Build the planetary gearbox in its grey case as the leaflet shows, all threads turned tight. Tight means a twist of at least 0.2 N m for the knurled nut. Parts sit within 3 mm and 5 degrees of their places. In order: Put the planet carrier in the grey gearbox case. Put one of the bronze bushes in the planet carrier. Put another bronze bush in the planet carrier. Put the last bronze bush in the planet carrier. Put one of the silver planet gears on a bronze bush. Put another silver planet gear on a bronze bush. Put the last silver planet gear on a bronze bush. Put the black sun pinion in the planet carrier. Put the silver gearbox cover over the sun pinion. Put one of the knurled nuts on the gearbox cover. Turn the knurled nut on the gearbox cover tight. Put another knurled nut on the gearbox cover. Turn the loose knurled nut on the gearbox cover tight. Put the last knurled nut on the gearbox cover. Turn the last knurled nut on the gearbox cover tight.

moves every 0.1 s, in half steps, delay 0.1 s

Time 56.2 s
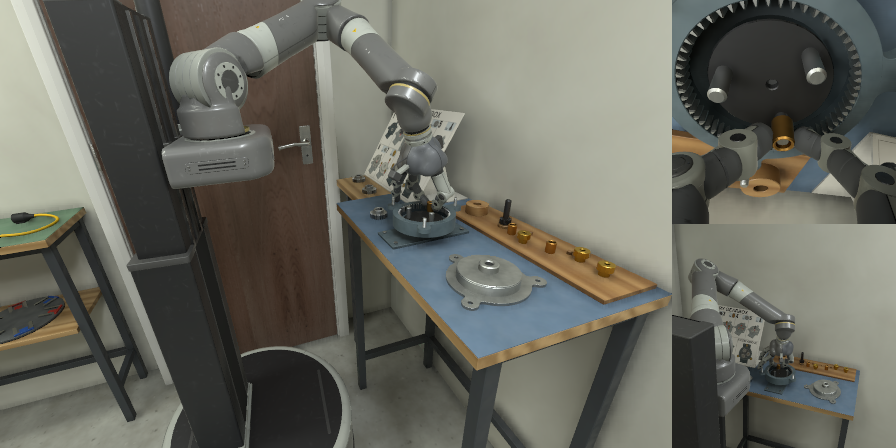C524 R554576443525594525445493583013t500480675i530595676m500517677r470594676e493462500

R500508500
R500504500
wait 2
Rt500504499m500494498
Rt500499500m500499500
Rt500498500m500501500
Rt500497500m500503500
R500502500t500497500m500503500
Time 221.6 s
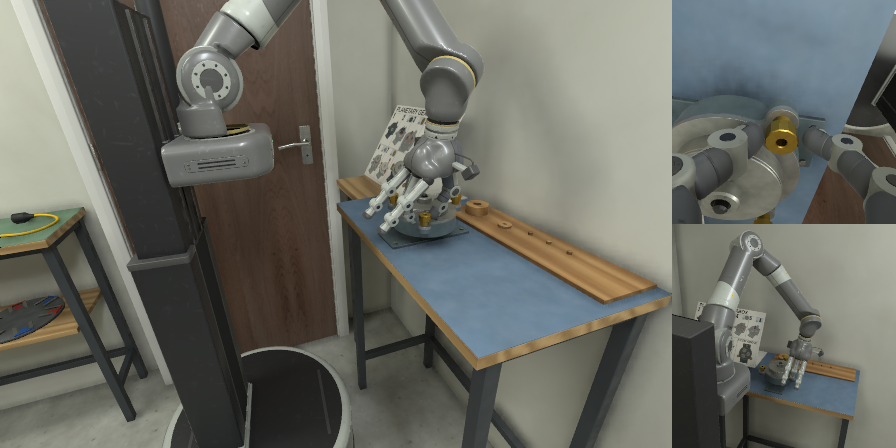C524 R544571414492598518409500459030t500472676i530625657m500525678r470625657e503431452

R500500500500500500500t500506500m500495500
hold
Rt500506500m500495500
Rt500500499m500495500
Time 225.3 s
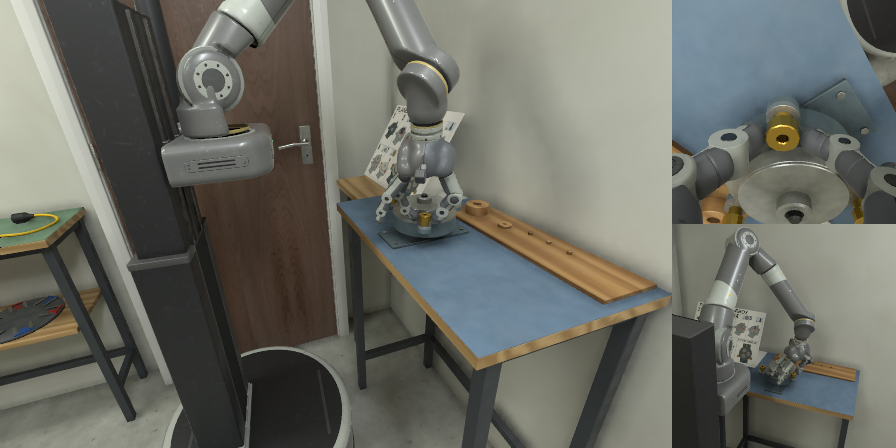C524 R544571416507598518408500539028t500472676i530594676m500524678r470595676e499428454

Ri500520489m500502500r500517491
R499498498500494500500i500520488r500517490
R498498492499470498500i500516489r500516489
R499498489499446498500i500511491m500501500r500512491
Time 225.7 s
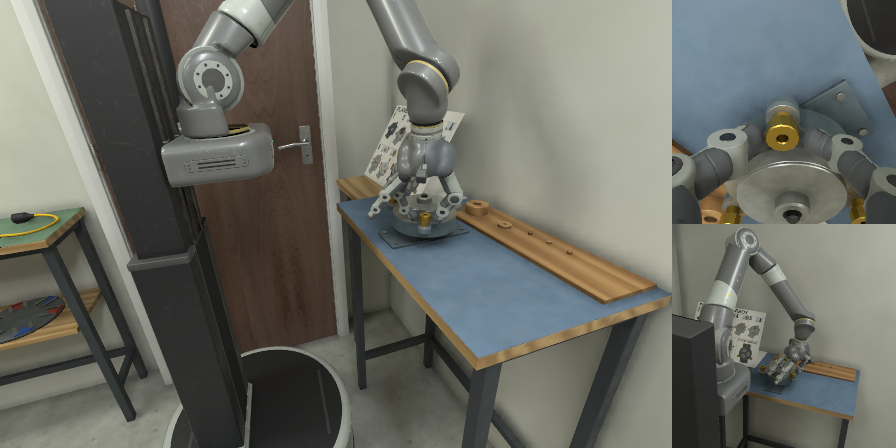C524 R544571415506598518404500529030t500472676i530617663m500525678r470615665e500428453

R500500491500436500500i500507494r500509493
R501500497500440500500t500505500i500504496m500496500r500505496
R500500500500466500500
Rt500505500
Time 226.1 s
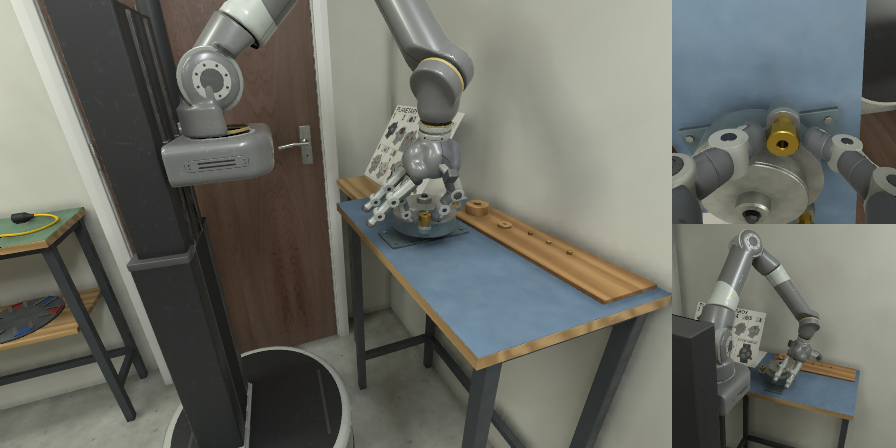C524 R544571414498598519401500489025t500475676i530624657m500523678r470624658e502430451

R500500500500500500500t500500499m500496501
hold
Rt500507498i500500501m500491497r500499501
Rt500519494i500498503m500475489r500495504
Rt500529488i500493506m500462479r500493506
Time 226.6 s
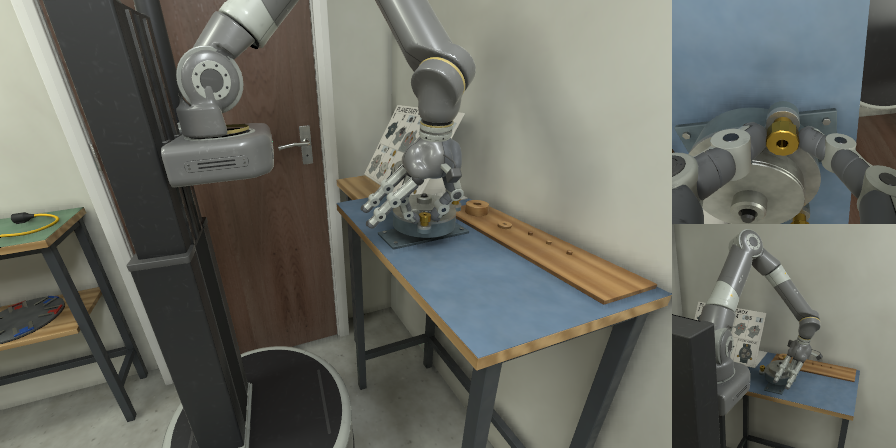C524 R544571414498598519401500489021t500476675i530625657m500520678r470623658e502430451

R500498500500506500500t500530486i500493506m500459476r500493506
R498498501500524500500t500530486i500492506m500458476r500492506
R497498499500542500500i500492506r500492506
R497498499500548500500i500492506r500492506
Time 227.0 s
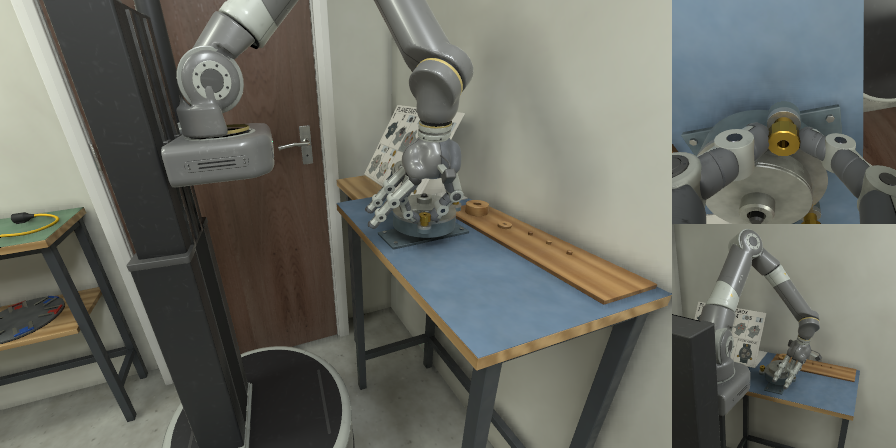C524 R544571414501598519400500507019t500477675i530615665m500520677r470613666e501429452

R497498499500550500500i500492505r500492505
R496498500500552500500i500492505
R496498502500554500500i500492505
R495498498500554500500i500492505r500495503
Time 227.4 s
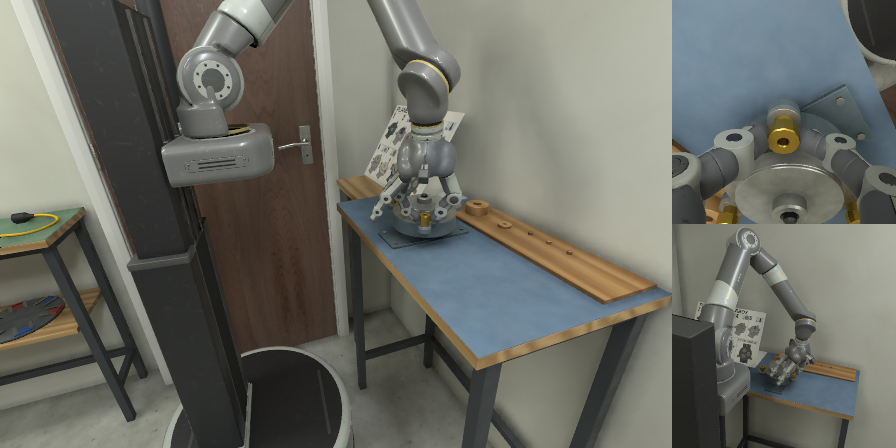C524 R544571415508598517410500543018t500477675i530605671m500519677r470605671e499428453

R493498495500548500500i500493504r500494503
R493498495500530500500
hold
Rr500496502
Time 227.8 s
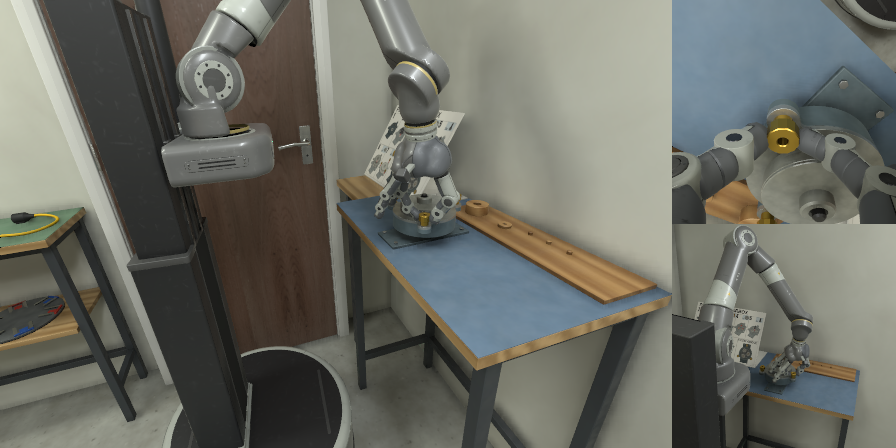C524 R544571415512598515422500562019t500477675i530599675m500519677r470599674e497427454

hold
R499500498500500500500
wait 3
R500500500500500500500
hold
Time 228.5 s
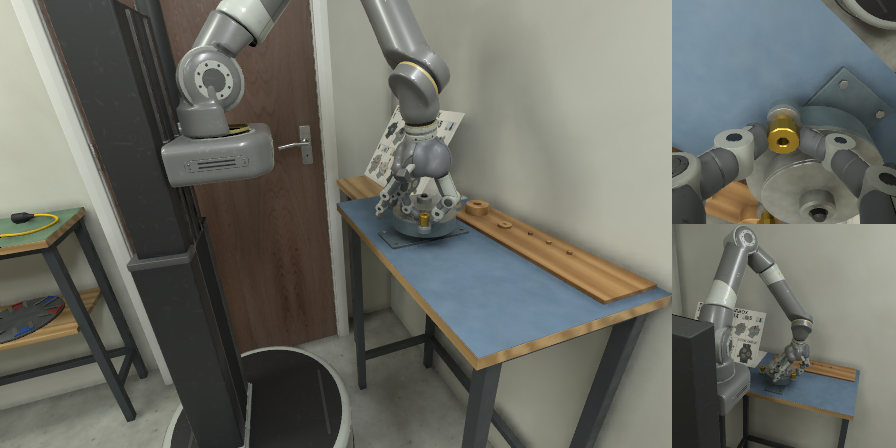C524 R544571415512598515421500562019t500477675i530598675m500519677r470596676e498427454

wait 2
Rt500527488i500499500m500462480r500499500
Rt500513496m500482493
Rt500499500i500501500m500500501r500501500
Rt500498500i500501500m500501500r500501500
Rt500497500m500502500
Rt500497499m500503499
hold
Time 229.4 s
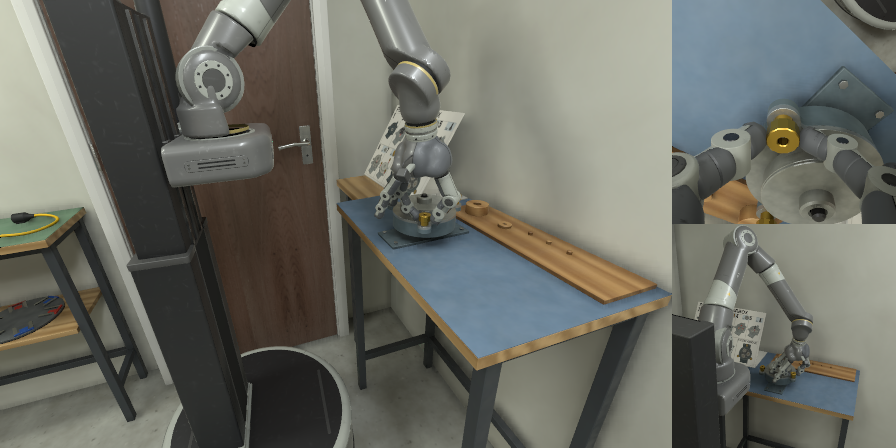C524 R544571415512598515421500562027t500473675i530599675m500523677r470596676e498427454

Rt500499500
Rt500499500i500513492m500502500r500514492
R497486499500502500500i500519488m500502501r500517490
R496468497t500497501i500519487m500503501r500516490
R496450497498502501500t500489501i500512491m500511501r500514490
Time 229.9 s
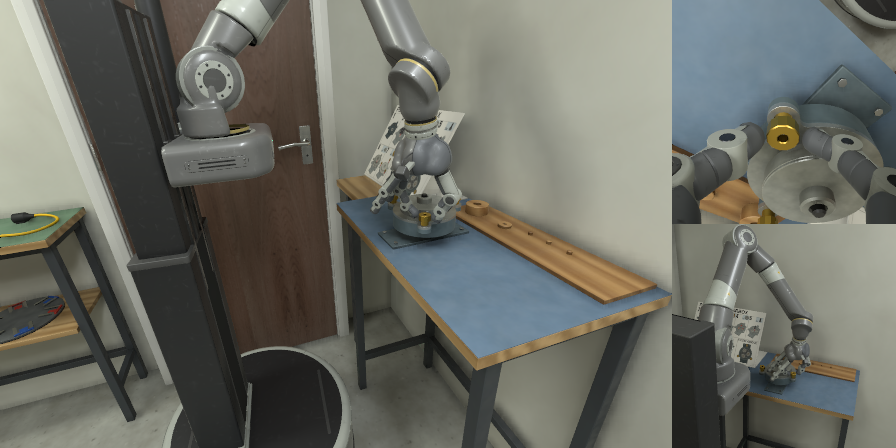C524 R544568415512598515422500562031t500472676i530616664m500526678r470612667e495424454

R497434499t500481500m500519500r500512491
R493420499500500500500t500478500i500505496m500522500r500509493
R484410495i500505496
R475422491502512499500r500502498
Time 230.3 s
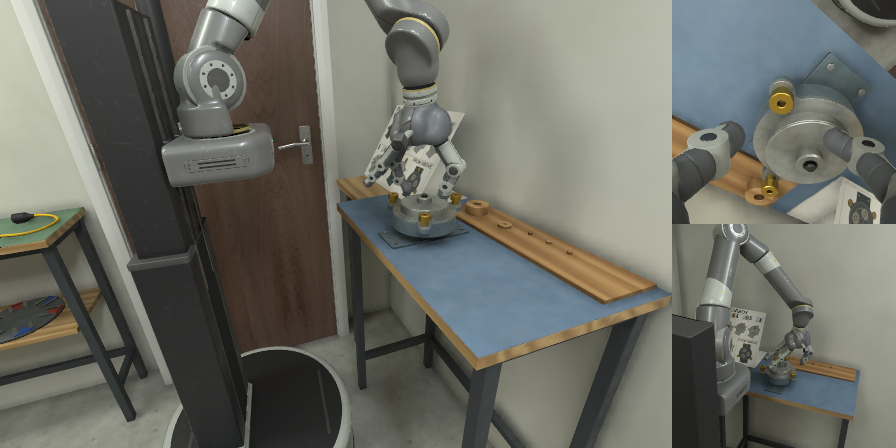C524 R542550414513598515422501563073t500451676i530622659m500548678r470623658e481415454

R469444489504526495500
R465458490505534493500
R459462488507534492500
R462470489506528494500
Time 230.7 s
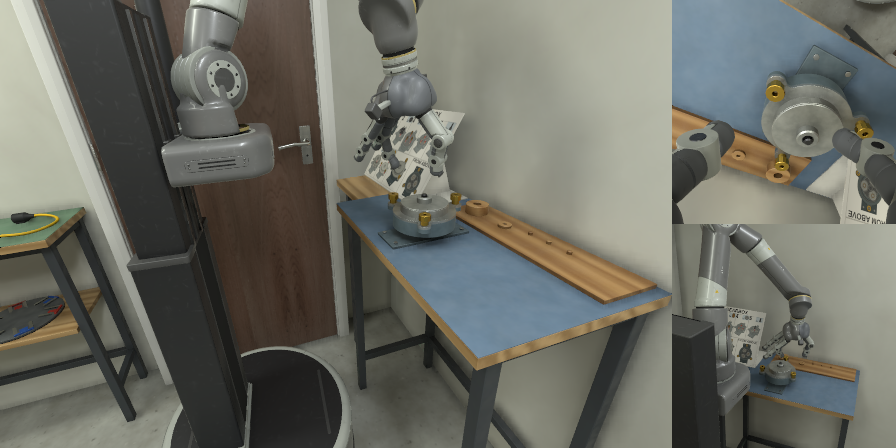C524 R534539412522597515439502579079t500448676i530624657m500550678r470624657e462405447

R470480491505522497500e445482478
R478484494504516498500e459490495
R479486495501514497500e469494510
R479486495501514497500e476498522
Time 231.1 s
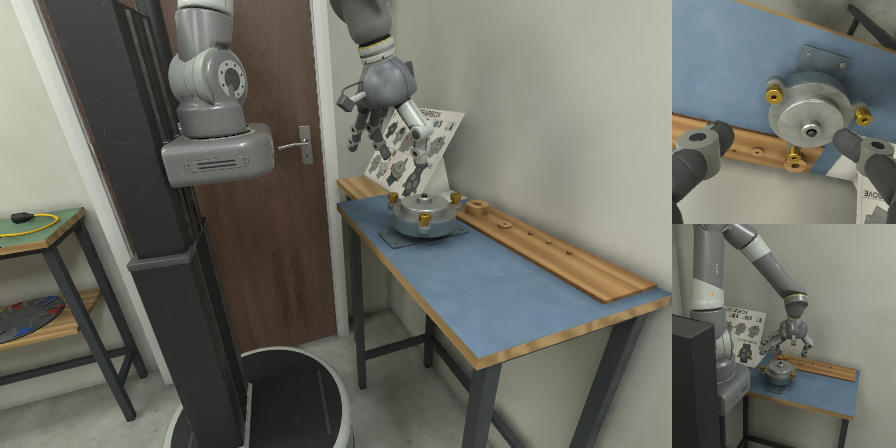C524 R528535410526595514451501587079t500448676i530624657m500550678r470624657e452402444

R486490496502510499500e485502519
Re495502507
hold
hold
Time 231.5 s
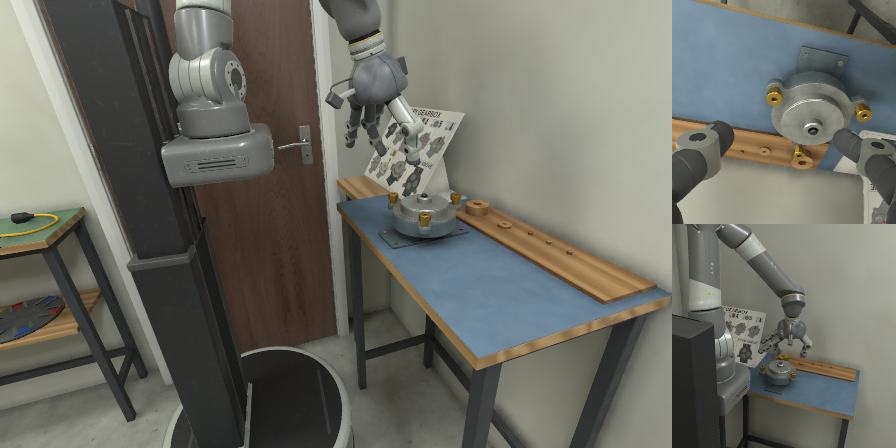C524 R526534410528595514455500589079t500448676i530624657m500550678r470625657e450403447

hold
hold
hold
hold
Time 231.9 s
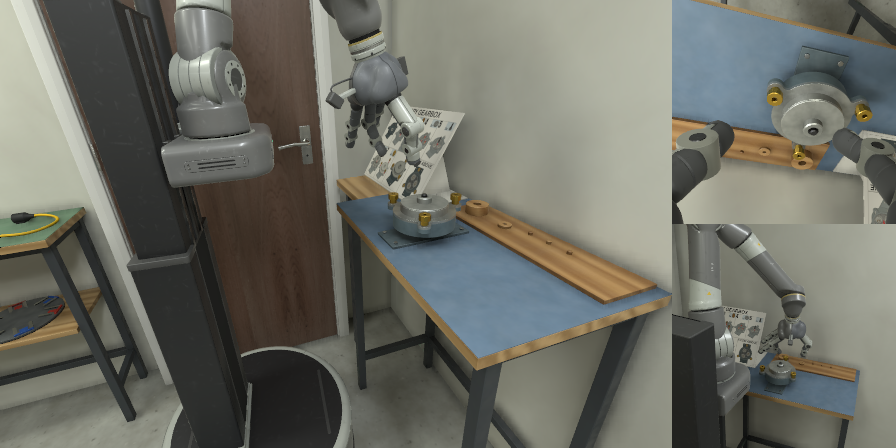C524 R526534410527595514455500589079t500448676i530624657m500550678r470625657e450403447

hold
hold
hold
hold
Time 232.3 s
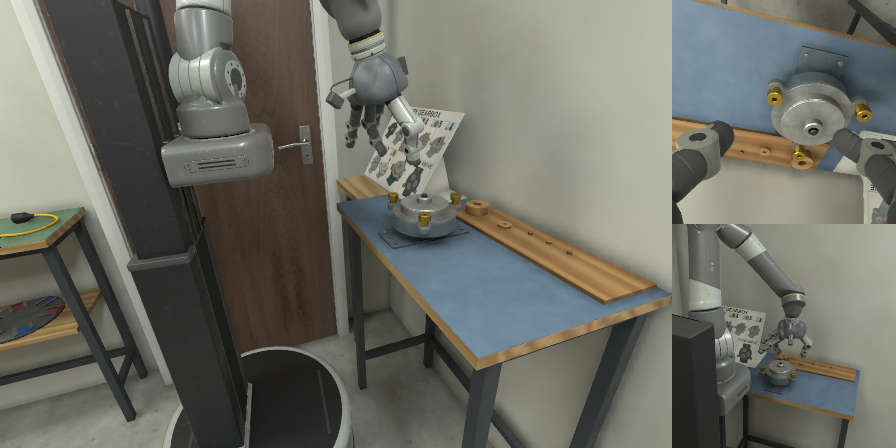C524 R526534410527595514455500589079t500448676i530624657m500550678r470625657e450403447

done
